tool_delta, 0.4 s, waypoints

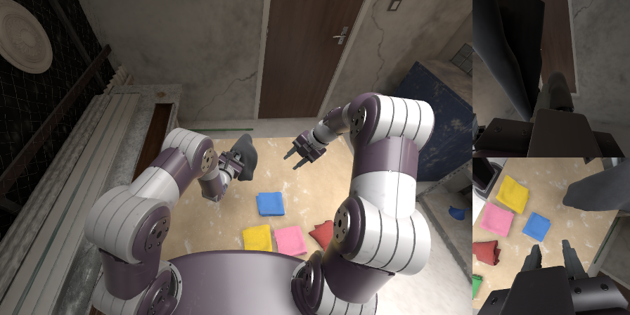R 208 602 453, -37 93 6, -63 -30 71, 40. L 12 619 525, 38 14 91, -84 -34 41, 10. Base. Head 0 52. Camera 1802, 0 79 62, 100 0 0

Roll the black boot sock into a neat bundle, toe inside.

R500500500 L497501503501502483495
